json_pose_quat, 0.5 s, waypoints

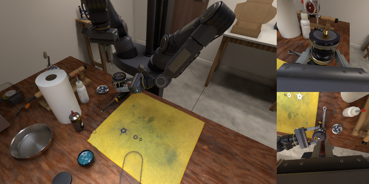R 447 70 242, -2 6 -100, 27 -96 -7, 11. L 413 99 71, 30 -89 -34, -95 -32 0, 69. Base. Camera 863 514 594, -60 -41 -69, -56 83 0
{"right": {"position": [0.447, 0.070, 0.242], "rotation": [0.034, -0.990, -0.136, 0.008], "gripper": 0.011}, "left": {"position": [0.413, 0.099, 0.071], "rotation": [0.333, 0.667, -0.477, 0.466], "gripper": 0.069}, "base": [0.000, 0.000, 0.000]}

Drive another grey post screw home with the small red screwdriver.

{"right": {"position": [0.445, 0.067, 0.240], "rotation": [0.023, -0.892, 0.451, 0.023], "gripper": 0.000}, "left": {"position": [0.412, 0.099, 0.073], "rotation": [0.334, 0.664, -0.477, 0.470], "gripper": 0.059}}
